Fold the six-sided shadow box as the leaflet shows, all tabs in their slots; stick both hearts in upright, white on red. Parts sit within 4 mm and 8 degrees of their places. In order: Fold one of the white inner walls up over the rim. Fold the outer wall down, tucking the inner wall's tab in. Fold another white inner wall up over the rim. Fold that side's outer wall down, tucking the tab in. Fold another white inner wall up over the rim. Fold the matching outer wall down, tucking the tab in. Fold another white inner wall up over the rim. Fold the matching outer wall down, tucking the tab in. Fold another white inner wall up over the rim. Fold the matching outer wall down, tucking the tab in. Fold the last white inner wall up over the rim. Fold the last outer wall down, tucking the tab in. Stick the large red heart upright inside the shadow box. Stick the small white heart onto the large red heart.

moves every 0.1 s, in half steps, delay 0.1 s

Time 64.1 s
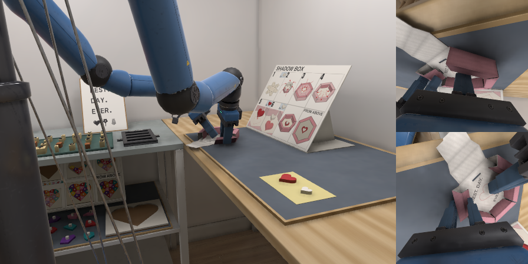C514 R522572508494596529479471593027e489519421 L515573527557582493513500599000e422505482

R499502513471500494500
R500500512472500492500
R500500507482500496500
hold
hold
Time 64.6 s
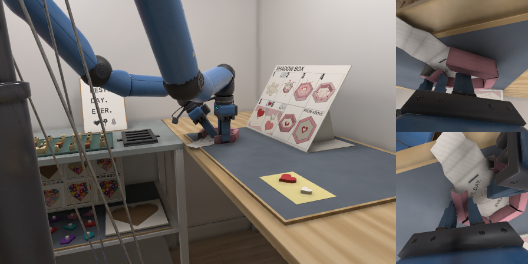C514 R522572511499600505478495597028e491513434 L515573527557582493513500599000e422505481

R502500501
hold
hold
hold
R501502503500500500490
